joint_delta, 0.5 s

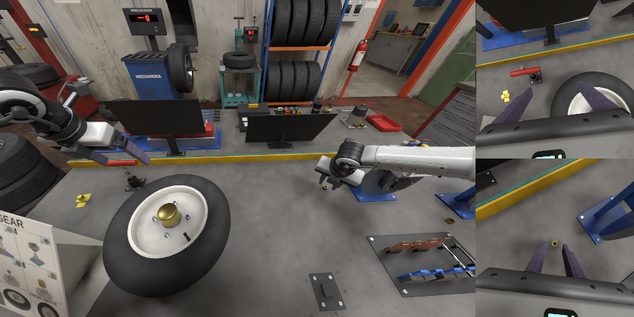R joints 95 50 -122 94 -117 60 94, 558 -370 851, 34 -26 -91, -61 -79 0, 39. L joints 110 72 -102 116 -99 75 45, 499 340 1041, 42 0 -91, 0 -100 0, 118. Torso joints 395. Base. Head 0 43. Camera 153 0 1370, 73 0 -68, 0 -100 0

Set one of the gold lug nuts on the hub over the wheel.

R453444513422509523590500 L495501497502495494502500 T505 B500500500
